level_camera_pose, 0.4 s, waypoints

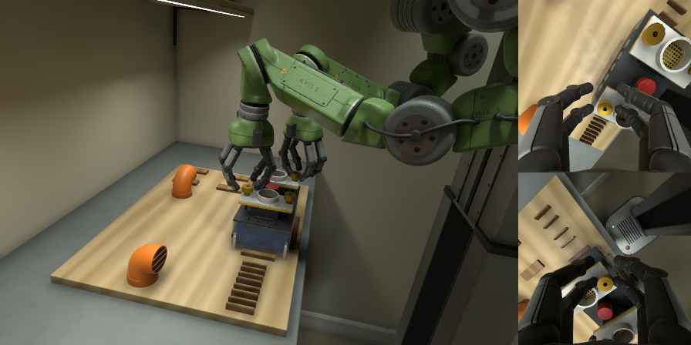R 137 320 801, 10 99 7, 68 -2 -73, 27, tips 18 -22 147, 18 21 147, -18 19 147, -18 -18 147. L 1 315 701, -3 100 9, 95 0 31, 33, tips 18 25 147, 18 -24 147, -18 -25 147, -18 24 147. Base. Camera 473, 4 39 92, 100 -10 0
R534580450510599507568498427027t500500500i500500500m500500500r500500500 L500579425497600509595500531033t500500500i500500500m500500500r500500500 B500500500

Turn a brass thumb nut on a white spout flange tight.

R534580450510599506567498426027m500473488r500526488 L500579425497600509595500530033r500505501
